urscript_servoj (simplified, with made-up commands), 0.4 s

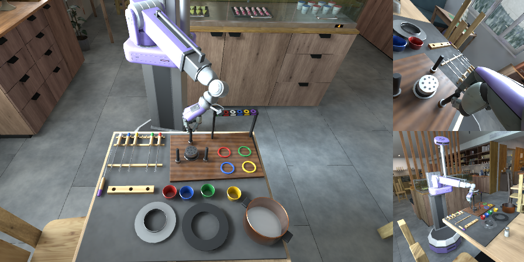R joints -51 75 63 -35 -93 119, 446 310 120, 2 -3 -100, 43 -90 4, 0, tips 16 38 121, 16 61 122, 7 32 70, -8 29 64, -17 31 56. Torso joints 697. Base. Camera 1129 448 841, -68 -11 -72, -19 98 3
servoj([-0.8914, 1.3102, 0.063, -0.6083, -1.6265, 2.0825])
rq_move(255)
set_thumb([0.016, 0.038, 0.121])
set_index([0.016, 0.061, 0.122])
set_middle([0.007, 0.032, 0.070])
set_ring([-0.008, 0.029, 0.064])
set_little([-0.017, 0.031, 0.056])
set_torso([0.697])
set_base([0.000, 0.000, 0.0000])

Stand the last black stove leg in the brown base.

servoj([-0.8908, 1.3058, 0.064, -0.6079, -1.6228, 2.0846])
set_thumb([0.016, 0.042, 0.120])
set_index([0.016, 0.058, 0.121])
set_middle([0.007, 0.032, 0.071])
set_little([-0.017, 0.031, 0.057])
